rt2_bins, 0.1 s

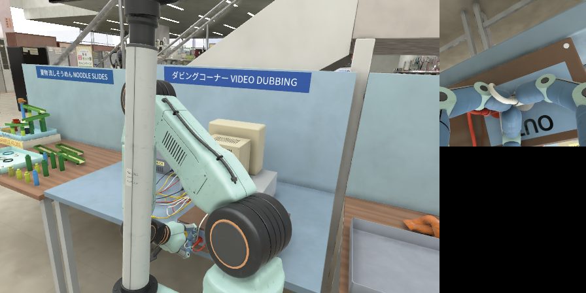R 250 287 44, 79 -16 -59, 58 53 62, 6, tips 0 -10 132, 15 3 133, -7 3 127. Base. Camera -411 -118 622, 87 40 -29, 43 -90 4

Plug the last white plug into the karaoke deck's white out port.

0 128 129 128 128 128 128 255 128 128 128 128 128 128 128 128 128 128 128 128
